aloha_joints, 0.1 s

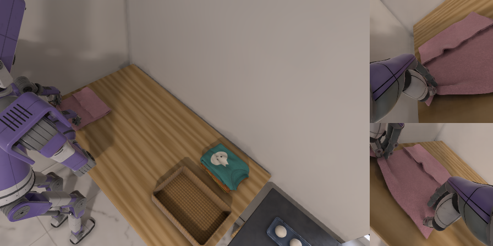R joints 35 9 -75 114 -19 -97 69, 295 86 808, 0 0 -100, 100 5 0, 26, tips 15 27 125, 21 69 126, 4 68 126, -12 67 121. L joints -3 28 4 127 22 -65 10, 350 264 811, -1 1 -100, -100 9 1, 0, tips 15 -44 122, 22 -56 126, 4 -54 125, -12 -49 122. Torso joints 472. Base. Camera -110 -754 1888, 58 25 -77, 54 -83 13
[-0.052, 0.493, 0.070, 2.217, 0.380, -1.131, 0.168, 0.00, 0.015, -0.044, 0.122, 0.022, -0.056, 0.126, 0.004, -0.054, 0.125, -0.012, -0.049, 0.122, 0.614, 0.149, -1.309, 1.982, -0.336, -1.693, 1.205, 0.27, 0.015, 0.027, 0.125, 0.021, 0.069, 0.126, 0.004, 0.068, 0.126, -0.012, 0.067, 0.121, 0.472, 0.000, 0.000, 0.000]

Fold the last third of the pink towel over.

[-0.053, 0.493, 0.070, 2.216, 0.380, -1.130, 0.168, 0.00, 0.020, -0.073, 0.106, 0.019, -0.033, 0.116, 0.005, -0.045, 0.120, -0.012, -0.049, 0.122, 0.611, 0.151, -1.310, 1.972, -0.338, -1.682, 1.209, 0.36, 0.015, 0.023, 0.125, 0.021, 0.072, 0.126, 0.004, 0.071, 0.125, -0.012, 0.072, 0.121, 0.472, 0.000, 0.000, 0.000]
